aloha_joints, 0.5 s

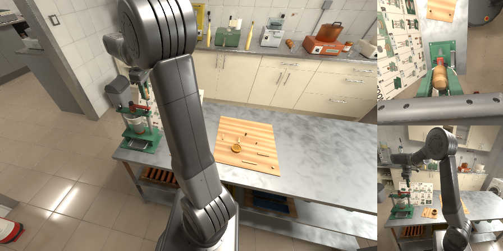R joints -49 31 68 0 80 138, 458 357 364, 0 1 -100, -100 -1 0, 25. Torso joints 538. Base. Head 13 45. Camera -90 21 762, 69 16 -71, 23 -97 0
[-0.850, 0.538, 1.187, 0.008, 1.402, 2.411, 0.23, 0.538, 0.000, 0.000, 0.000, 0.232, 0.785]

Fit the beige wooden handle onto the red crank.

[-0.843, 0.556, 1.239, 0.022, 1.327, 2.400, 0.00, 0.538, 0.000, 0.000, 0.000, 0.231, 0.785]
